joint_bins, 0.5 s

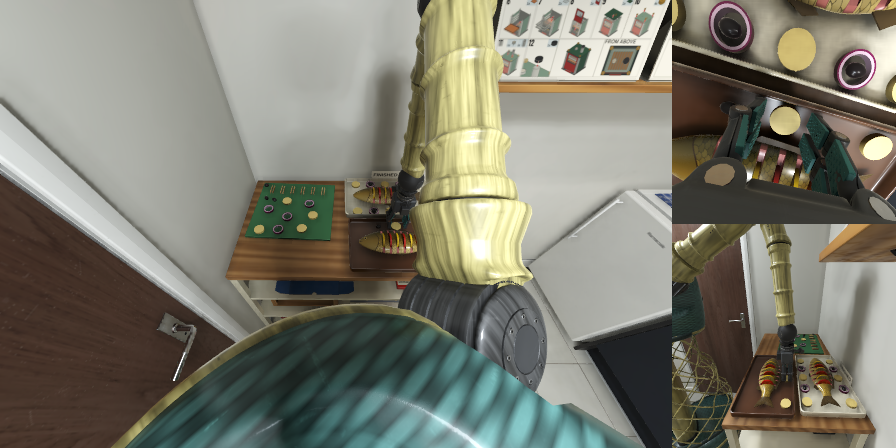R joints 132 36 -35 116 45 -9 -52, 422 -652 43, 1 0 -100, -65 -76 0, 56. Torso joints 826. Base. Head -40 50. Camera 109 -52 789, 49 -41 -77, -65 -76 0

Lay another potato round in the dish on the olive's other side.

114 90 143 123 144 110 151 126 128 128 128 128 128 128
